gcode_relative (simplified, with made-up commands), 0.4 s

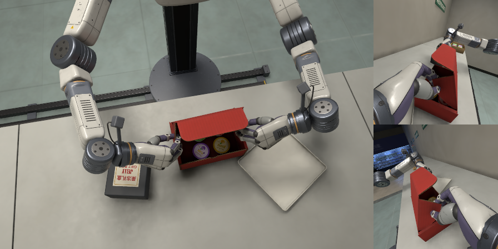R 619 -134 141, -56 55 -62, 66 75 7, 0, tips 15 39 123, 22 52 124, 4 54 127, -13 52 122, -27 50 110. L 614 65 138, -53 -57 -63, -64 76 -16, 0, tips 13 -39 124, 24 -53 125, 7 -56 128, -10 -43 56, -22 -42 51. Base. Camera 873 -140 883, -36 6 -93, 18 98 -1

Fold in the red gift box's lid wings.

T1 G91 G1 X-0.3 Y0.5 Z0.6
T2 G91 G1 X-0.2 Y0.3 Z0.2
T2 M100 (middle) 0.4 -0.9 0.6
